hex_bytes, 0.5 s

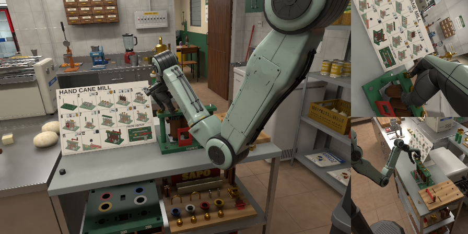R -52 356 929, 32 92 21, -55 0 84, 35, tips 19 21 149, 18 99 150, 8 52 88, -13 49 78. Camera 515, -2 39 92, 100 5 0

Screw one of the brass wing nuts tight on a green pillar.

8187BC7F07EA80C7EBD3A80080080081F79F7F5800800800800800800
